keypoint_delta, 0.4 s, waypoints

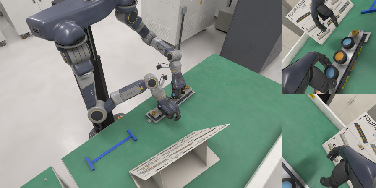R 133 803 610, 0 100 0, 84 0 -55, 59, tips 15 10 125, 23 84 125, 7 84 125, -10 40 66, -21 39 60. L 191 840 803, 2 100 -1, -20 1 98, 42, tips 16 -19 124, 24 -76 125, 6 -76 125, -10 -43 56, -22 -42 51. Base. Camera 906, -2 72 69, 100 3 0

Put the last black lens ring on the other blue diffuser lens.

R500500500496500502504500498t500499500i500500500m500500500r500500500l501501499 L500500500498501510502501490t500506500i500495500m500495500r500500500l501500501 B500500500
